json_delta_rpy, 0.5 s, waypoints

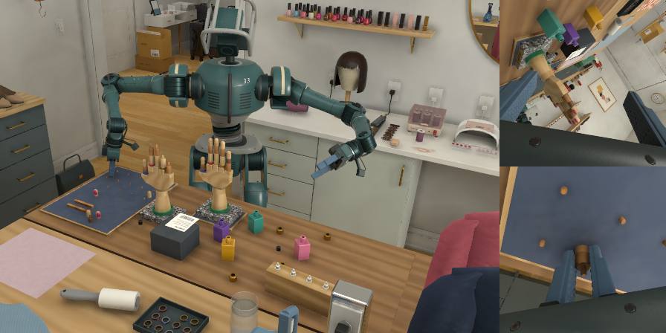R 220 -484 30, 3 -17 -98, 98 19 0, 16. L 545 305 212, 37 -85 -38, 72 0 70, 100. Base. Camera 2016 -13 960, -89 5 -45, 4 100 3

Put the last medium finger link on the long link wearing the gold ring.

{"right": {"position": {"x": 9.2, "y": 7.9, "z": 33.5}, "rotation": {"roll": 0.0, "pitch": 0.0, "yaw": -1.9}, "grip": 0.00}, "left": {"position": {"x": 0.0, "y": -0.1, "z": 0.0}}}
